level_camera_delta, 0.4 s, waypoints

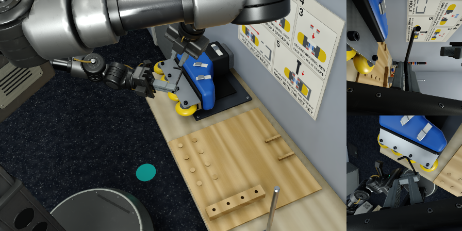R -64 619 773, -35 90 27, 75 44 -50, 18. L -94 718 754, 92 0 -40, -9 -97 -21, 5. Camera 1605, -10 74 66, 99 13 0

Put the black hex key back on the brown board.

R502576506502478509500 L500500500476500511495
